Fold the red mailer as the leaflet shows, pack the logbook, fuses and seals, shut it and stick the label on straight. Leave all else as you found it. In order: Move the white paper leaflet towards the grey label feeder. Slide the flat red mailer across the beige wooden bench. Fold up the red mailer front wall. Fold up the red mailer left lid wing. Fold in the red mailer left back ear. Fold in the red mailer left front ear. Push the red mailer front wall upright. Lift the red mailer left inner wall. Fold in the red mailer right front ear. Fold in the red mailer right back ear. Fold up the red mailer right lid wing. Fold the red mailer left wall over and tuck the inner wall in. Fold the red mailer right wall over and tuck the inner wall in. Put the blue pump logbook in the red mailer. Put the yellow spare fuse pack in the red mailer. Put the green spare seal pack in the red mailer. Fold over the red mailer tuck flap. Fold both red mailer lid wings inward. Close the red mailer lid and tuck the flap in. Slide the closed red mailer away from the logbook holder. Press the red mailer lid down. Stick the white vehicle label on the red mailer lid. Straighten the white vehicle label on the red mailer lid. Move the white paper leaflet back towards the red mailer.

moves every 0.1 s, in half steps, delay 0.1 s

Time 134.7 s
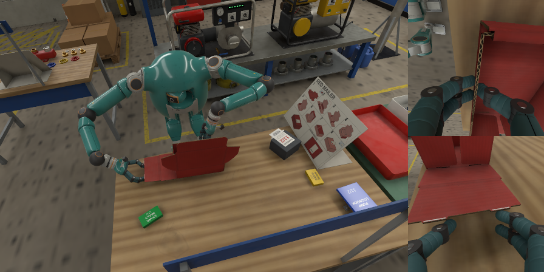C547 R402749418582557499501497400057t500462646i512536646m488536646e321699484 L481736454462592491523500403000t500507643i512493645m488492645e567679498

R511500500 L487516495503498480500
L484516496506500479500
R500500500 L488514498504500484500
L496510500501500492500
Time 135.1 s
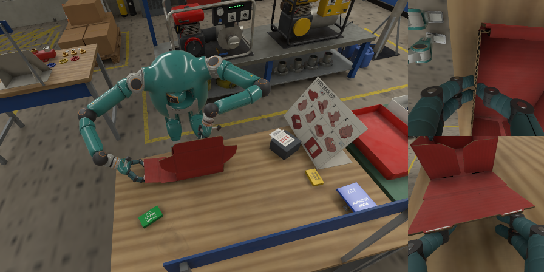C547 R405749418582557499501497400057t500462646i512537646m488536646e322699482 L479739454475597494523500403000t500506643i512493645m488492645e560679490

hold
hold
hold
L501506498
L501512498
